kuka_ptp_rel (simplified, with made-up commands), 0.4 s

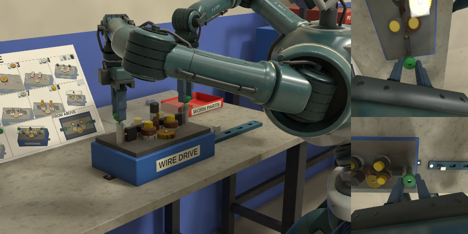R joints 126 30 -114 111 -62 76 83, 392 -98 159, 0 0 -100, -21 -98 0, 28. L joints 107 28 -98 86 105 -92 -80, 497 114 161, -1 1 -100, -67 74 1, 28. Torso joints 321. Base. Camera -4 1191 514, 30 -91 -29, -95 -31 0

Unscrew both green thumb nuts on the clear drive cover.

R: PTP_REL {A1 -5.27, A2 1.68, A3 6.40, A4 0.12, A5 -3.83, A6 4.40, A7 -49.48}
R: GRIP(17.1)
L: PTP_REL {A1 2.69, A2 -0.32, A3 -3.83, A4 -0.17, A5 2.90, A6 2.32, A7 50.61}
L: GRIP(17.2)
